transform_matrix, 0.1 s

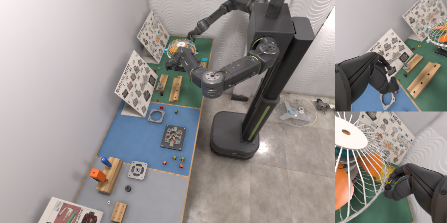R 498 -352 177, 3 -5 -100, 82 -57 6, 22, tips 12 22 104, 20 56 105, 5 56 105, -8 33 54, -18 33 49. L 543 126 311, -3 -14 -99, -97 25 0, 12, tips 14 -22 90, 15 -56 92, 5 -37 62, -8 -34 55, -18 -34 49. Base. Camera 303 985 1127, 20 -54 -82, -97 -22 -9
right matrix: 0.570 0.821 0.033 0.498 0.821 -0.568 -0.050 -0.352 -0.022 0.056 -0.998 0.177; gripper: 0.022; thumb: 0.012 0.022 0.104; index: 0.020 0.056 0.105; middle: 0.005 0.056 0.105; ring: -0.008 0.033 0.054; little: -0.018 0.033 0.049
left matrix: -0.246 -0.969 -0.031 0.543 -0.959 0.248 -0.137 0.126 0.141 -0.004 -0.990 0.311; gripper: 0.012; thumb: 0.014 -0.022 0.090; index: 0.015 -0.056 0.092; middle: 0.005 -0.037 0.062; ring: -0.008 -0.034 0.055; little: -0.018 -0.034 0.049
base: 0.000 0.000 0.000

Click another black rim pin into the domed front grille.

right matrix: 0.570 0.821 0.033 0.498 0.821 -0.568 -0.050 -0.352 -0.022 0.056 -0.998 0.181; index: 0.020 0.055 0.105; ring: -0.008 0.033 0.055; little: -0.017 0.033 0.050
left matrix: -0.246 -0.969 -0.032 0.543 -0.959 0.248 -0.137 0.126 0.141 -0.004 -0.990 0.310; gripper: 0.011; index: 0.015 -0.056 0.091; ring: -0.008 -0.034 0.056
